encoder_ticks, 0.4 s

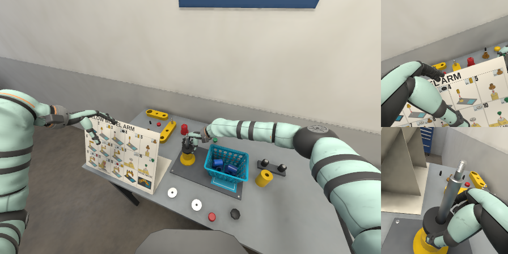R joints 77 36 -88 78 123 -32 9, 500 28 111, -35 34 -87, 70 71 0, 34, tips 13 9 104, 13 73 105, 5 38 53. L joints 23 49 20 123 114 -121 75, 419 309 309, -3 -42 -91, -100 9 0, 81, tips 13 10 103, 18 -89 104, 3 -90 105. Torso joints 300. Base. Head 2 40. Camera 115 4 632, 72 2 -70, 3 -100 0
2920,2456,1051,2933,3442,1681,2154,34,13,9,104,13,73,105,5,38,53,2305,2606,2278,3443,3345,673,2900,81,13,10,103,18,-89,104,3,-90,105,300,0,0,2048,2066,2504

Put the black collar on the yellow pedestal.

2881,2430,1058,2891,3441,1689,2109,19,14,20,104,14,60,105,5,38,53,2306,2608,2278,3443,3347,673,2901,81,13,10,103,18,-89,104,3,-90,105,299,0,0,2048,2066,2504
